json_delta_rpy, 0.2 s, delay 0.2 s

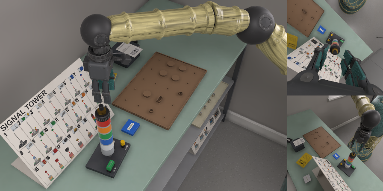R 792 239 379, 1 0 -100, -42 91 0, 47. Base. Camera 307 757 1122, 37 -57 -74, -84 -55 0

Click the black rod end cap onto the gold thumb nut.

{"arm": {"position": {"x": -15.8, "y": -10.0, "z": 7.3}, "grip": 0.54}}
